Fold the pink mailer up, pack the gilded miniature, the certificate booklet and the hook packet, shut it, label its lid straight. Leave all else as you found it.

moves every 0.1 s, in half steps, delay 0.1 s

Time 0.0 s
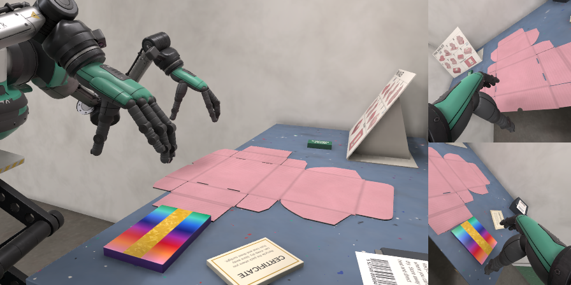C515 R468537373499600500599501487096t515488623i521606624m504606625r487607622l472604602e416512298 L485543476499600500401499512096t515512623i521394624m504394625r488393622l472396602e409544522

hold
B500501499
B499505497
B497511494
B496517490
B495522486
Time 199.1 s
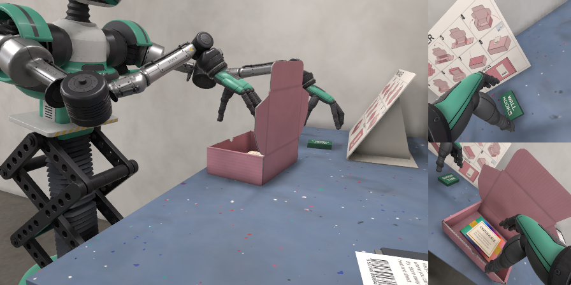C515 R518544476503600504595498469096t515490623i521602625m504604626r488604622l472602604e431524428 L591559531497600495406499533096t515512623i521397625m504395625r488394622l472396603e491517570

hold
L500498500
hold
L500500500
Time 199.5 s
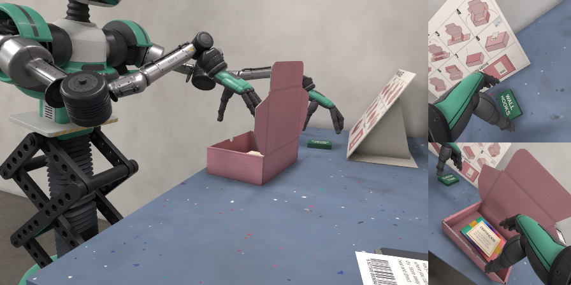C515 R517543476503600504595498469096t515490623i521602625m504604626r488604622l472602604e431524428 L591562531498600495406500533096t515512623i521397625m504395625r488394622l472396603e491518570

L500510500
L501520503
L503532504500498500500
L503540504
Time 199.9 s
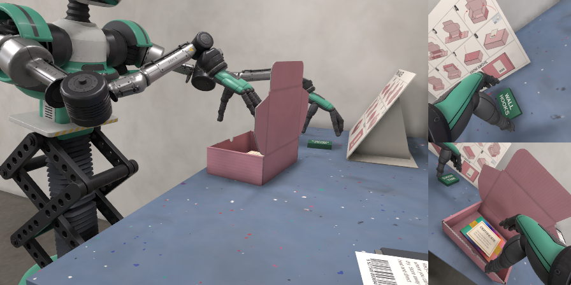C515 R517543476503600504595498469096t515490623i521602625m504604626r488604622l472602604e431524428 L592564531498600495406500533096t515512623i521397625m504395625r488394622l472396603e491519570

L501542503
L499536502
L500524500
L500514500
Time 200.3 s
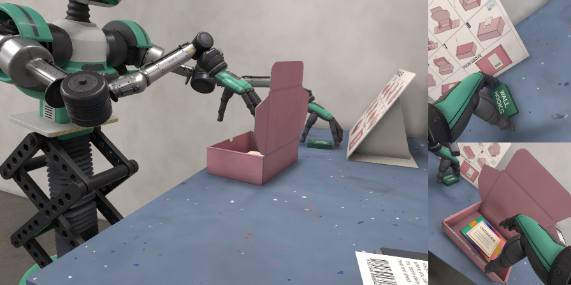C515 R518544476503600504595498469096t515490623i521602625m504604626r488604622l472602604e431524428 L592572531498600495405500532096t515512623i521397625m504395625r488394622l472396603e490521567

L500506500
hold
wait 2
Lt500490501i500504500m500505500r500505500l500503502
Lt500484501i500510500m500511500r500511500l500507504
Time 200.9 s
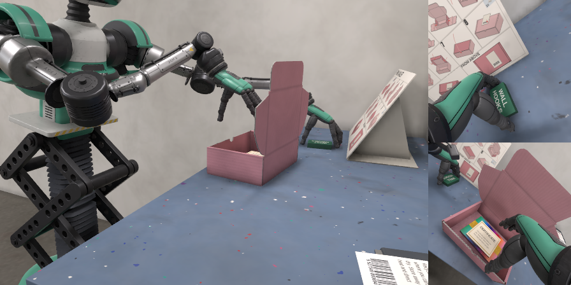C515 R518543476503600504595498469096t515490623i521602625m504604626r488604622l472602604e431524428 L592575532498600495405500532096t515512623i521397625m504395625r488394622l472396603e490521567

Lt500484501m500511500r500511500l500507504
Lt500489500i500506499m500512500r500511500l500509504
Lt500498500i500496499m500499500r500504500l500504502
Lt500494501i500500501m500499500r500500499
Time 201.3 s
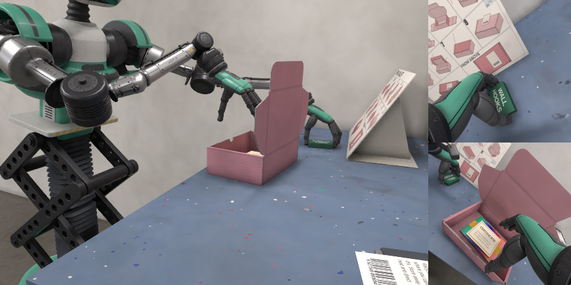C515 R518543476503600504595498469096t515490623i521602625m504604626r488604622l472602604e431524428 L592575532498600495405500532078t515498624i521406626m504405625r488405622l472403606e490521567

Lt499488501i500501501m500499500r500501500
Lt500487500i500504501m500502500
Lt500489500m500503500
Li500505501m500504500
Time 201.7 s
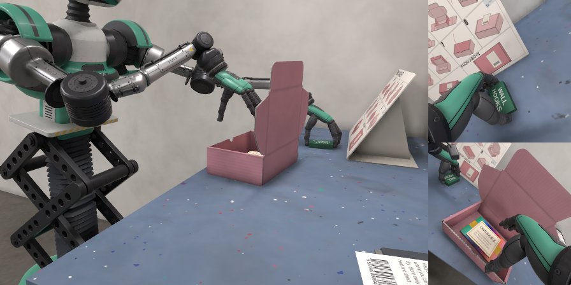C515 R518543476503600504595498469096t515490623i521602625m504604626r488604622l472602604e431524428 L592575532498600495405500532076t515495625i521404626m504404625r487405621l472406608e490521567

hold
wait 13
L500494500
L500488500
L500474500
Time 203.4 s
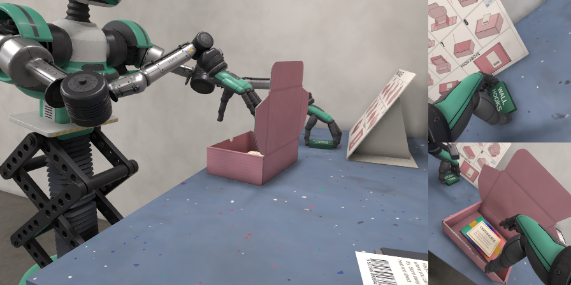C515 R518543476503600504595498469096t515490623i521602625m504604626r488604622l472602604e431524428 L592574532498600495405500532076t516495625i521404626m504404625r487405621l472406608e490521567

L500460500
L500438500
L498424499e507474519
L497418501
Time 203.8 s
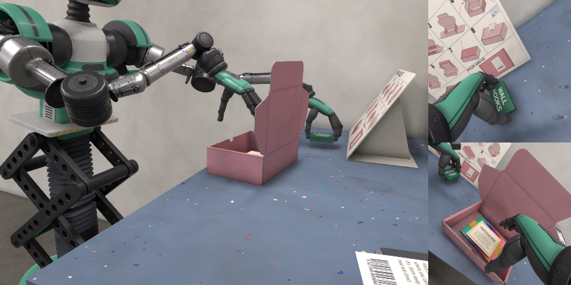C515 R518543476503600504595498469096t515490623i521602625m504604626r488604622l472602604e431524428 L592568532498600495405500532076t516495625i521404626m504404625r487405621l472406608e491519569

L497420501
L500436500
L500458500
L498480499
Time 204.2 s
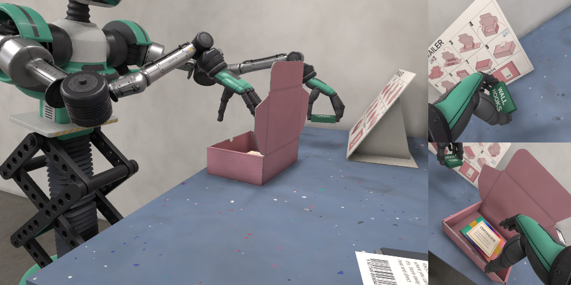C515 R518543476503600504595498469096t515490623i521602625m504604626r488604622l472602604e431524428 L592550532498600495405500532076t516495625i521404626m504404625r487405621l472406608e492514571

L500492500
hold
hold
R485498491500498500500 L485494495500504500500
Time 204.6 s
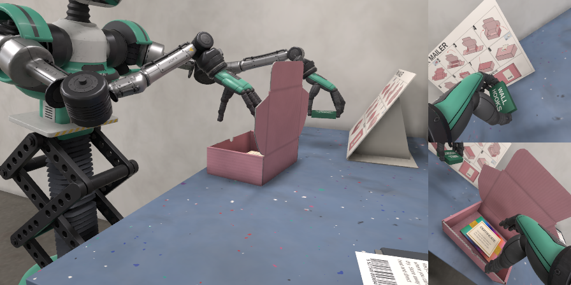C515 R518543476503600504595498469096t515490623i521602625m504604626r488604622l472602604e431524428 L592548532498600495405500532076t516495625i521404626m504404625r487405621l472406608e492513571

R465496479498496499500 L468490489500506500500
R439496465497494496500 L441482484500508500500
R416494452497492496500 L422476479500512500500
R403494444496490498500e423512424 L408472475500514500500
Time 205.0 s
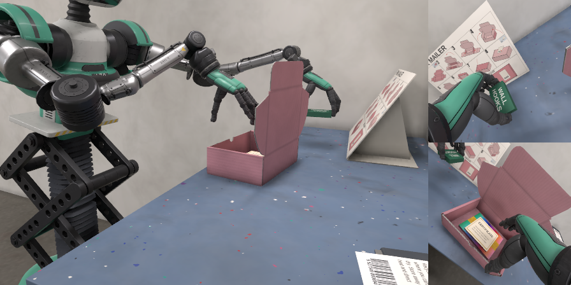C515 R511543472504600503596497472096t515490623i521602625m504604626r488604622l472602604e426527422 L586546529498600495407500536076t516495625i521404626m504404625r487405621l472406608e490516577

R398494439495488497500e413506422 L403470472499516502500
R396494438495488497500 L403470472499516502500
R397496441496488498500 L403474470499516502500
R411494450496488498500 L408478461499516502500
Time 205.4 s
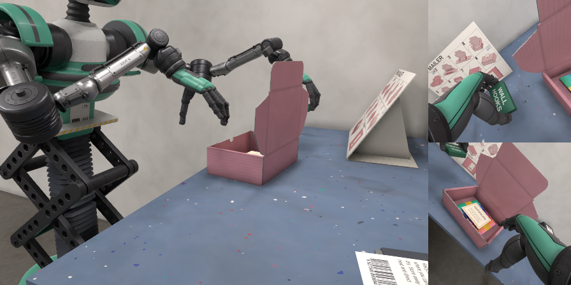C515 R490542459507600501598493480096t515490623i521602625m504604626r488604622l472602604e408529407 L566540524498600496411501546076t516495625i521404626m504404625r487405621l472406608e485519589

R428496460496492500500 L415486451499516502500e492500516
R455498473497496501500 L425498438499516502500e499504497
R480500486 L433510427501516503500e506512478
R494498495499498502500 L437516418501516503500e509516467
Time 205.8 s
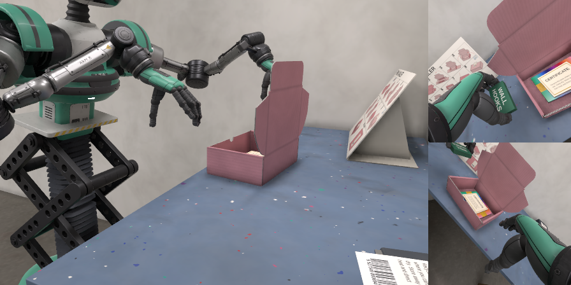C515 R475541451509600499599491486096t515490623i521602625m504604626r488604622l472602604e391528398 L548537514498600496417501555076t516495625i521404626m504404625r487405621l472406608e482520593

L438516416499514502500
R500500500500500500500 L438514416499514502500
L439514418500516500500
L442514420498516499500
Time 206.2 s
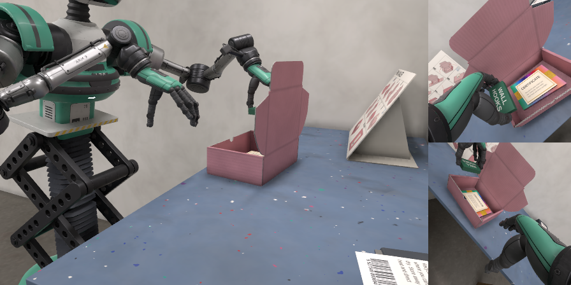C515 R474541450508600498599492487096t515490623i521602625m504604626r488604622l472602604e390527397 L536541499496600496422500563076t516495625i521404626m504404625r487405621l472406608e484524585

L449518425498514499500
L470524437500510500500
R500498500 L492526450500506500500
L508524468
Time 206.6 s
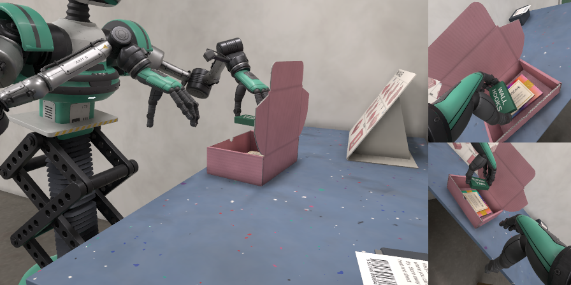C515 R474541450508600499599491486096t515490623i521602625m504604626r488604622l472602604e390527397 L525544482496600496430500571076t516495625i521404626m504404625r487405621l472406608e486528575

L512518484
L509508495
Lt499490500
hold
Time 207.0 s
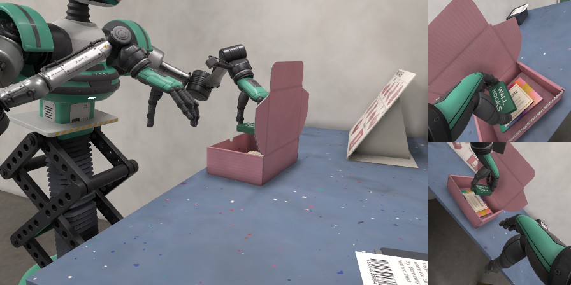C515 R474541450508600499599491486096t515490623i521602625m504604626r488604622l472602604e390527397 L526549476496600497431500572076t516495625i521404626m504404625r487405621l472406608e486529571

hold
L500500500
hold
L504506497
L506512496
L510522493
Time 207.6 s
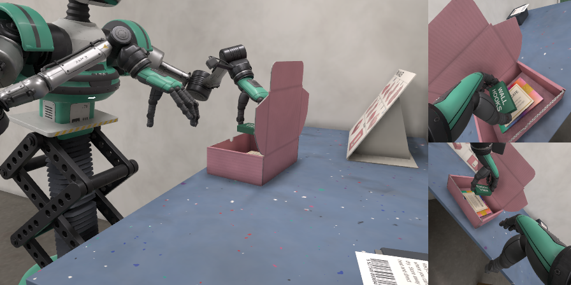C515 R474541450508600499599491486096t515490623i521602625m504604626r488604622l472602604e390527397 L527550476496600496431500572076t516495625i521404626m504404625r487405621l472406608e486529571

L512532493
L509542495
L504546497
L500544500
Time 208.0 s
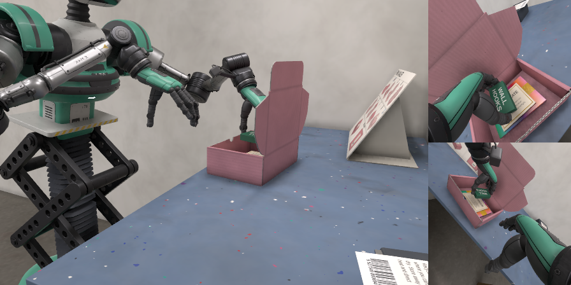C515 R474541450508600499599491486096t515490623i521602625m504604626r488604622l472602604e390527397 L529556475496600497431500572076t516495625i521404626m504404625r487405621l472406608e485531570

L497538501
L499532502
L499524502
L500516500
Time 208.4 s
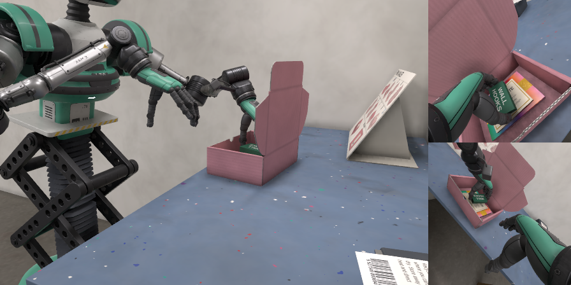C515 R474541450508600499599491486096t515490623i521602625m504604626r488604622l472602604e390527397 L529565475496600497431500572076t516495625i521404626m504404625r487405621l472406608e483534571

L500510500
hold
hold
hold
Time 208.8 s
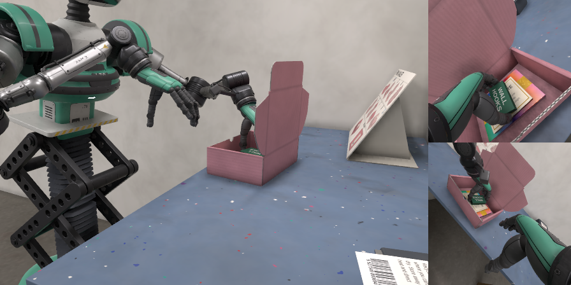C515 R474541450508600499599491486096t515490623i521602625m504604626r488604622l472602604e390527397 L529568475496600496431500572076t515495625i521404626m504404625r487405621l472406608e482535571

Lt499495500i500502500m500502500r500502500
Lt501500500i500501500m500501500r500500501
Lt500501500i500499500m500499500r500499500l500499500
Lt500501500i500498500m500498500r500498500l500498499
Lt500502500m500497500r500497500l500497499
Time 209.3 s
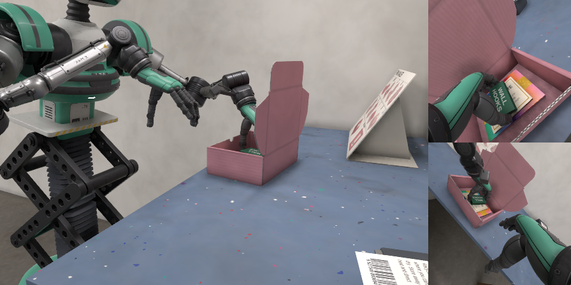C515 R474541450508600499599491486096t515490623i521602625m504604626r488604622l472602604e390527397 L529568475496600496431500572078t516497624i521403626m504404625r487404622l472406608e482535571

Lt500502500i500497500m500497500r500497500l500496498
Lt500510500i500494499m500494500r500495500l499493497
Lt499509500m500497500
Lt499507500
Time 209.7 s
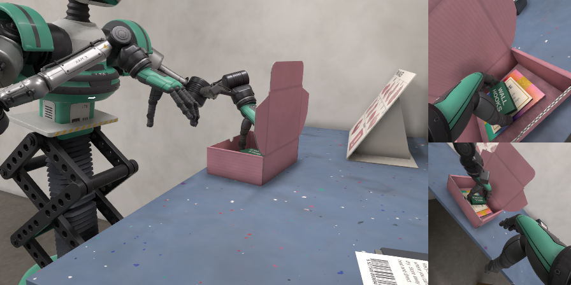C515 R474541450508600499599491486096t515490623i521602625m504604626r488604622l472602604e390527397 L529568475496600496431500572090t516503625i521398625m504399626r487400622l472401605e482535571

Li500501500
Lt500501500i500502501
hold
hold
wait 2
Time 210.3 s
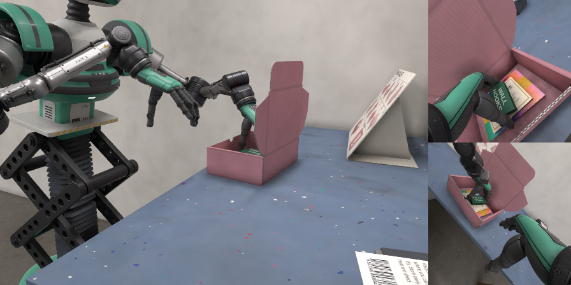C515 R474541450508600499599491486096t515490623i521602625m504604626r488604622l472602604e390527397 L529568475496600496431500572095t515508624i521398625m504398625r487398622l472399604e482535571

hold
L498494499
L498486499e507490503
L500474500
L501464503
L498450504
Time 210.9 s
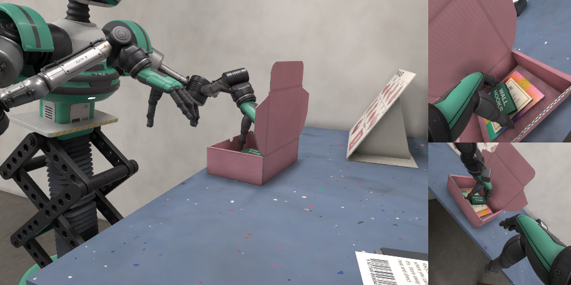C515 R474541450508600499599492486096t515490623i521602625m504604626r488604622l472602604e390527397 L529565474496600497431500572095t515508624i521398626m504398625r487398622l472399604e484533572

L493440510500502500500
L488432521
L479432536500502500500
L477440540500502500500
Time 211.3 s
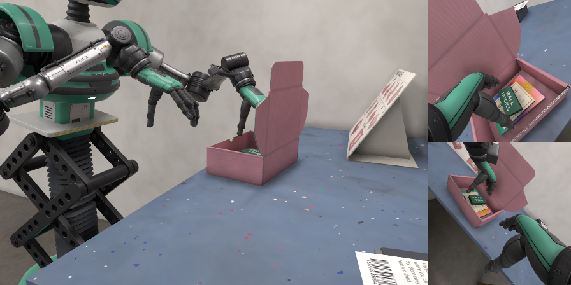C515 R474541450508600499599491486096t515490623i521602625m504604626r488604622l472602604e390527397 L527553477496600496431500573095t515508624i521398626m504398625r487398622l472399604e485530573

L479456535502504501500
L487474523
L495490511
hold
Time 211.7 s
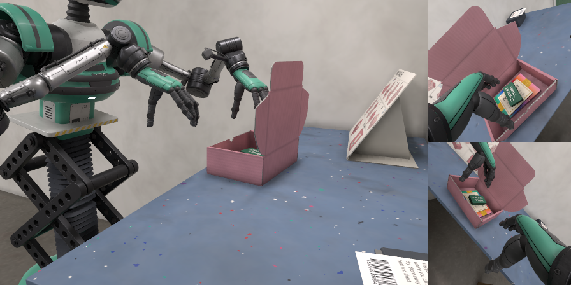C515 R474541450508600499599491486096t515490623i521602625m504604626r488604622l472602604e390527397 L523543484496600497433500574095t515508624i521398626m504398625r487398622l472399604e486527579

hold
hold
L498498499e496512494
Le487536476
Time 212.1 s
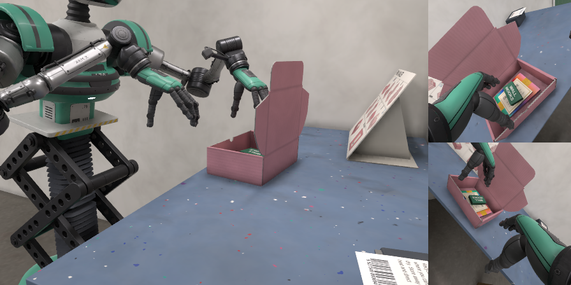C515 R474541450508600499599491486096t515490623i521602625m504604626r488604622l472602604e390527397 L523543484496600497433499574095t515508624i521398626m504398625r487398622l472399604e486527579

Le478556461
Le472562452
L500500500e467560447
Le465554442
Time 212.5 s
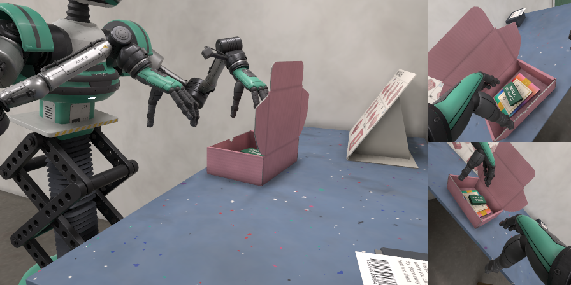C515 R474541450508600499599491486096t515490623i521602625m504604626r488604622l472602604e390527397 L523543484496600497433500574095t515508624i521398626m504398625r487398622l472399604e482537572

L500500500e463550438
Le462546434
L500500500e460538430
L500500500e469524448
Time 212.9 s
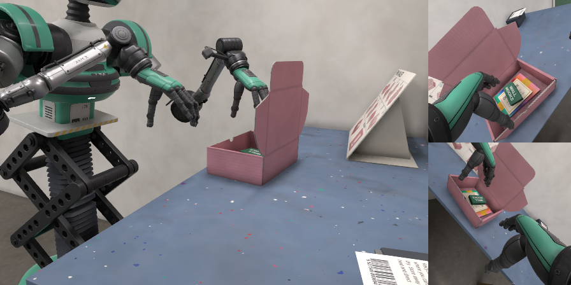C515 R474541450508600499599492486096t515490623i521602625m504604626r488604622l472602604e390527397 L523543484496600497433500574095t515508624i521398626m504398625r487398622l472399604e474547559

Le486510478
hold
hold
hold
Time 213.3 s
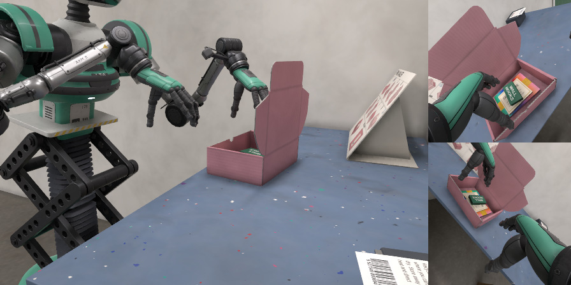C515 R474541450508600499599491486096t515490623i521602625m504604626r488604622l472602604e390527397 L523543484496600497433500574095t515508624i521398626m504398625r487398622l472399604e470550552

hold
Re502516510
Re503538521
Re505550531
Re506552534
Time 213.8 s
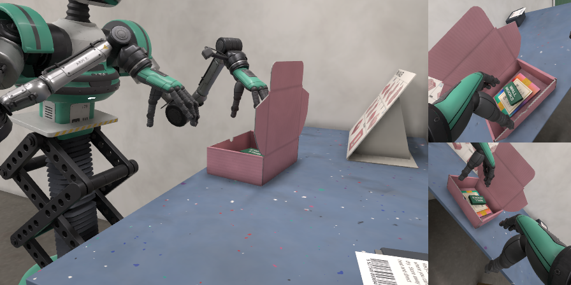C515 R474541450509600499599491486096t515490623i521602625m504604626r488604622l472602604e390531399 L523543484496600497433499574095t515508624i521398626m504398625r487398622l472399604e470550552

Re505536527
hold
hold
R500500500
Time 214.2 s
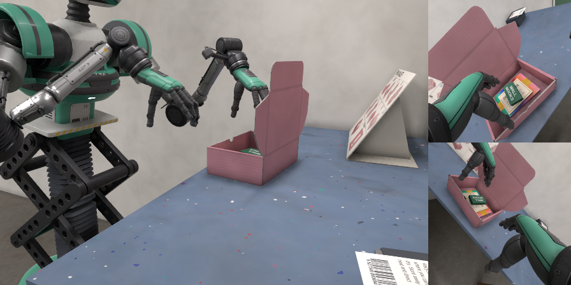C515 R474541450508600499599492486096t515490623i521602625m504604626r488604622l472602604e391538405 L523543484496600497433500574095t515508624i521398626m504398625r487398622l472399604e470550552

hold
hold
B499504497
B498515490
B496528482
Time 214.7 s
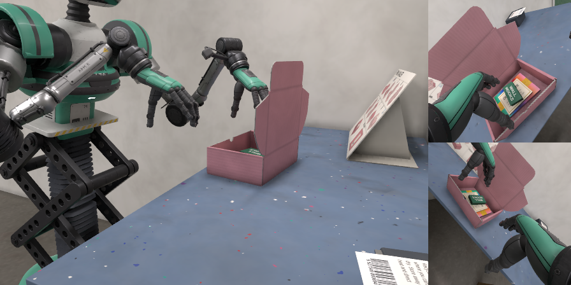C515 R474541450508600499599491486096t515490623i521602625m504604626r488604622l472602604e391538405 L523543484496600497434499575095t515508624i521398626m504398625r487398622l472399604e470550552

B494539475
B493547470
B493551467
B493549468
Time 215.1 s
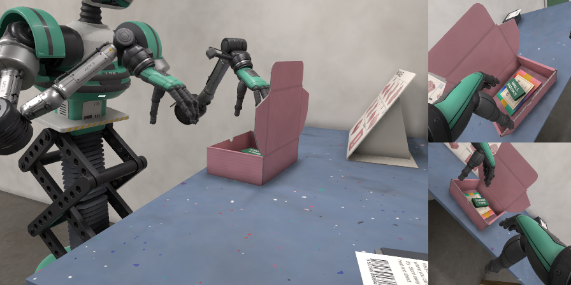C515 R474541460508600498597491478096t515490623i521602625m504604626r488604622l472602604e388538419 L526543490496600497439500580095t515508624i521398626m504398625r487398622l472399604e477550561

B494544471
B495535477
B497524484
B498510493
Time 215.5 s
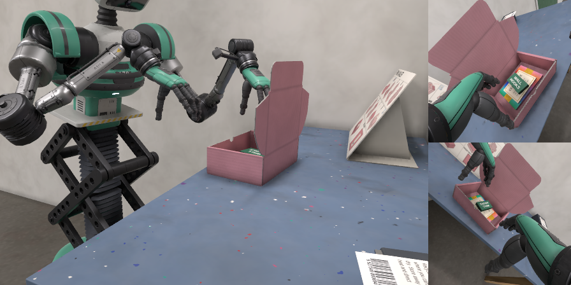C515 R475541470508600497595491471096t515490623i521602625m504604626r488604622l472602604e386538437 L529543496495600497446500584095t515508624i521398626m504398625r487398622l472399604e487550570

hold
hold
hold
hold
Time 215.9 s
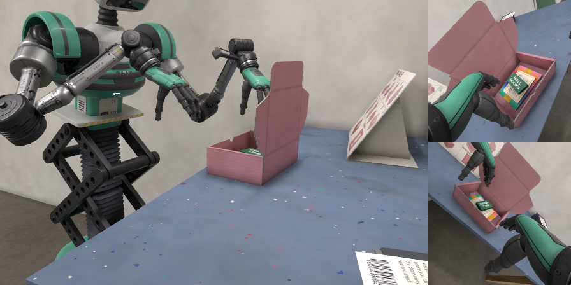C515 R475541470508600497595491470096t515490623i521602625m504604626r488604622l472602604e386538439 L529543495496600498447499585095t515508624i521398626m504398625r487398622l472399604e488550572

hold
hold
hold
hold
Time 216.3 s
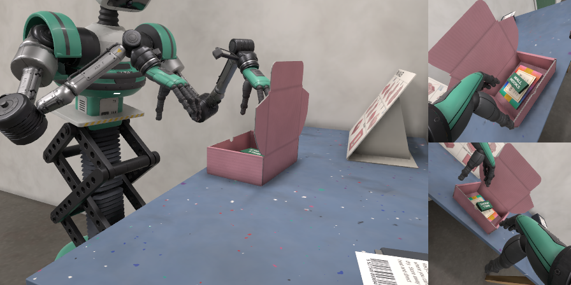C515 R475541470508600497595491470096t515490623i521602625m504604626r488604622l472602604e386538440 L529543496496600498447499584095t515508624i521398626m504398625r487398622l472399604e488550572

hold
hold
R505496494503500499500t500510501i500497500m500496499r500495500l500496502 L499482502496498500500t500496500i500504500m500505500r500505500l501504502
R510490483507502499500t500515501i500491500m500491499r500490500l500491504 L499462502488494501500t500490500i500510500m500510500r500510500l501508504e512492508
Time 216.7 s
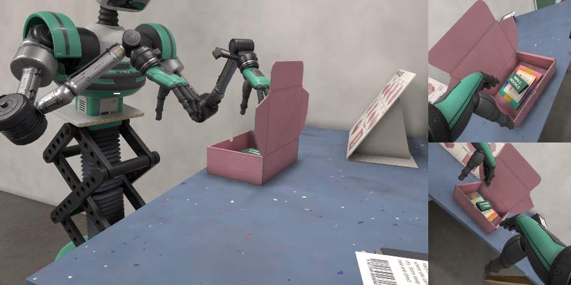C515 R475541470508600497595491470096t515490623i521602625m504604626r488604622l472602604e386538440 L529543496496600498446500584094t515508624i521399626m504398625r487398622l472399604e488550572

R519482469512504497500t500515501i500491500m500489500r500488500l500490505 L500434500477488502500t500489500i500511500m500512500r500512500l501510504e517486510
R528478460518504495500t500513500m500487500r500488500l500489503 L504412502470484503500i500510499m500512500r500512500l500510503e514486498
R534474452520504494500t500513500i500493499m500487500r500488500l500488501 L512400497465482504500t500494499i500510500m500512500r500512500l500510502e514482484
R534472447520504494500t500514500i500490499m500488500r500488500l500487500 L522400490465480504500t500491500i500511500m500512500r500512500l500512501e527472490
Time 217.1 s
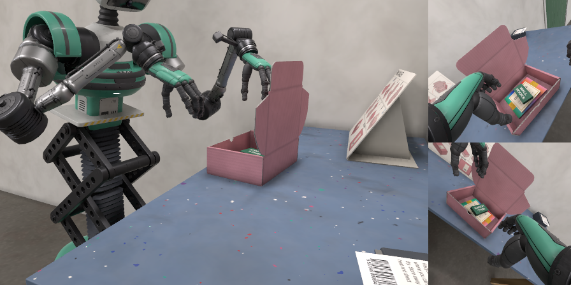C515 R480537464511599508594493467068t515508624i521592626m504590625r488590622l473588609e386537439 L530528495495598479439513578069t515497625i521412625m504412625r487412622l473411609e491548572

R534472445520506494500t500512500i500490500m500488500r500488500l500489500 L536404479471480502500t500489500i500512500m500512500r500512500l500512500e531462486
R536472446521506492500i500489500m500488500r500488500l500495500 L545414470479480497500t500490500i500511500m500507500r500505500l500509500
R536472446521506492500t500502500i500488500m500495500r500495500l500497500 L543424456493478490500t500491500i500505500m500505500r500505500l500503500
R536472446521506492500t500502500i500495500m500495500r500495500 L538434443508474484500t500498500i500502500r500504500l500502500e537426460
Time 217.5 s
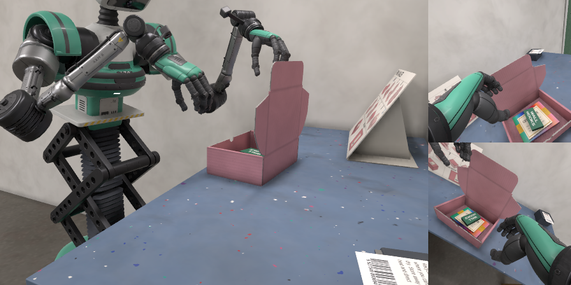C515 R487532454515597521593494463043t515520624i521581626m504577625r488577622l473576609e389536439 L537510490498592462429526566047t515486625i521424626m504425625r487424622l473424609e497540568

R536472446521506492500i500495500r500498500 L534446436521472483500t501485497i500509498m500507498e540408461
R535474448520504494500t500507499m500497500 L533460438528474487500t500497500i500502500m500502500r500502500e535398459
R534472447520504494500t500501500m500499500 L534478447528480497500t500491498i500505499m500503499e522404462
R534472447521506492500t500499500 L534498461523488507500t499503501i500497501m500498501e512418470
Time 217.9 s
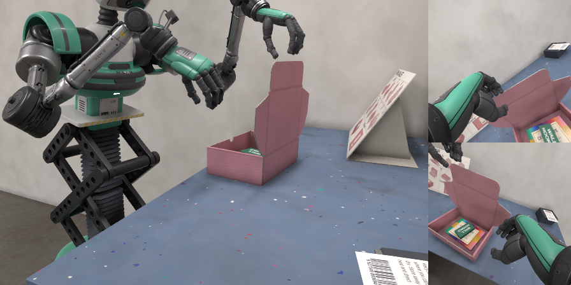C515 R495526443520591535591496459035t515523624i521573626m504572625r488572622l473575609e395534439 L545498478514596475421526555030t516475623i521432625m504430624r487428622l473426609e504522559

R535472448521506492500 L526518477517494510500e508448488
R533476454518506495500 L516534490509498509500e504482500
R526480464515504496500 L508542497504500506500
R519484474511504496500 L502540501
